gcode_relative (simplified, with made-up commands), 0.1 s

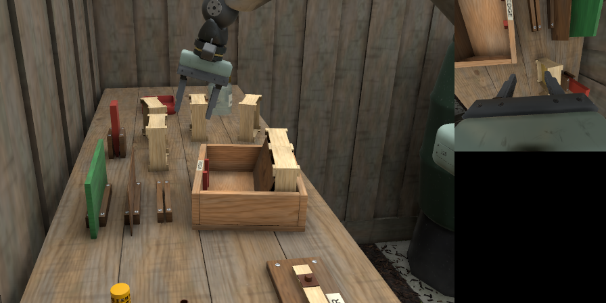R 701 -132 151, 27 0 -96, 96 -8 27, 60. Camera 779 827 437, -15 -92 -37, -99 16 1

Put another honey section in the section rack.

G91 G1 X15.4 Y-15.3 Z-0.3 A-0.1 B-1.1 C0.4 S59.9
